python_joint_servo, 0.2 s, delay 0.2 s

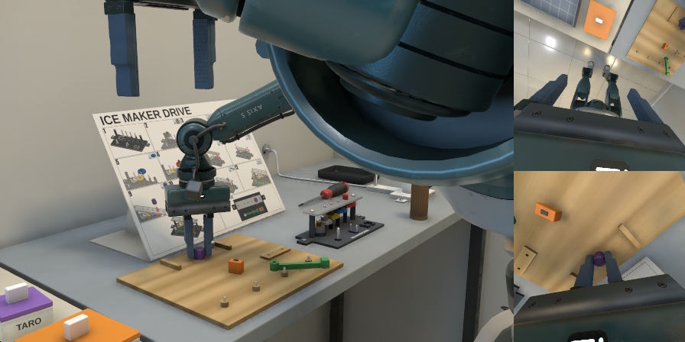R joints 83 33 -111 65 -84 65 75, 557 -255 875, 0 1 -100, 69 73 0, 21. L joints 112 29 -84 112 -65 98 -94, 346 65 1199, 0 0 -100, 0 -100 0, 110. Torso joints 474. Base. Camera -16 507 1226, 50 -84 -21, -86 -51 -1
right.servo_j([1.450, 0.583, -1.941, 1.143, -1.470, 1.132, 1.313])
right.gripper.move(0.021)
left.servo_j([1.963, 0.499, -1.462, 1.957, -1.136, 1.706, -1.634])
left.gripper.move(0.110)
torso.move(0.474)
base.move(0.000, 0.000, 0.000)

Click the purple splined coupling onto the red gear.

right.servo_j([1.535, 0.615, -1.953, 1.213, -1.444, 1.185, 1.328])
right.gripper.move(0.000)
left.servo_j([1.962, 0.499, -1.462, 1.958, -1.136, 1.706, -1.634])
